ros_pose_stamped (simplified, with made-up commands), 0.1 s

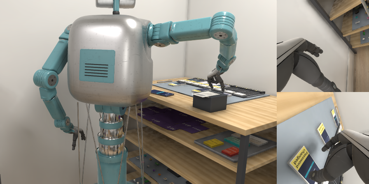R 325 -508 899, 33 -26 -91, 62 79 0, 40, tips 15 9 124, 15 85 125, 7 43 74. L 100 270 532, 14 0 -99, -99 0 -14, 96, tips 15 12 123, 21 -106 124, 4 -106 125. Base. Camera -1183 -568 1200, 92 32 -22, 33 -94 1
right_pose: {position: {x: 0.3255, y: -0.5081, z: 0.8987}, orientation: {x: 0.320, y: 0.923, z: -0.069, w: 0.203}}
right_gripper: {position: 0.0404}
right_thumb: {thumb_x: 0.0149, thumb_y: 0.0085, thumb_z: 0.1243}
right_index: {index_x: 0.0154, index_y: 0.0849, index_z: 0.1254}
right_middle: {middle_x: 0.0066, middle_y: 0.0430, middle_z: 0.0738}
left_pose: {position: {x: 0.0996, y: 0.2704, z: 0.5322}, orientation: {x: -0.707, y: 0.704, z: -0.049, w: 0.049}}
left_gripper: {position: 0.0960}
left_thumb: {thumb_x: 0.0151, thumb_y: 0.0120, thumb_z: 0.1231}
left_index: {index_x: 0.0212, index_y: -0.1057, index_z: 0.1242}
left_middle: {middle_x: 0.0041, middle_y: -0.1062, middle_z: 0.1253}
base: {forward: 0.0000, left: 0.0000, turn_left: 0.000}

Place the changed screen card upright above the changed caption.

right_pose: {position: {x: 0.3093, y: -0.5082, z: 0.8887}, orientation: {x: 0.321, y: 0.922, z: -0.070, w: 0.203}}
right_gripper: {position: 0.0403}
right_thumb: {thumb_x: 0.0150, thumb_y: 0.0080, thumb_z: 0.1243}
right_index: {index_x: 0.0155, index_y: 0.0848, index_z: 0.1253}
right_middle: {middle_x: 0.0066, middle_y: 0.0430, middle_z: 0.0739}
left_middle: {middle_x: 0.0041, middle_y: -0.1061, middle_z: 0.1253}
base: {forward: -0.0002, left: 0.0000, turn_left: 0.000}
